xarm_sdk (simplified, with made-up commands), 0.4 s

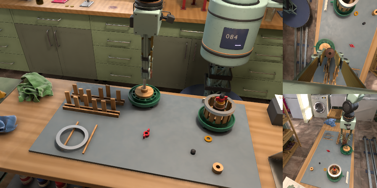R 599 -397 190, 2 0 -100, 100 0 2, 41. Camera 1368 -293 687, -77 -12 -62, -17 99 1
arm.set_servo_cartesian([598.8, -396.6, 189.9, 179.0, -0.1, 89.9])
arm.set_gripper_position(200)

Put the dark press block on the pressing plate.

arm.set_servo_cartesian([569.9, -408.7, 183.8, 180.1, 0.0, 89.8])
arm.set_gripper_position(154)
